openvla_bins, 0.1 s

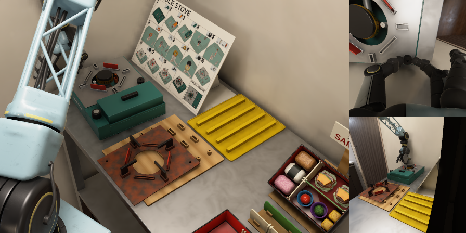R -376 -164 1461, 0 74 67, -84 36 -40, 21, tips 0 -22 175, 30 109 169, 0 21 178, -30 110 168. Camera 969, 1 -74 -68

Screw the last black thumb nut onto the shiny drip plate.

128 128 129 128 130 130 10 128 127 128 128 125 130 128 130 129 128 126 130
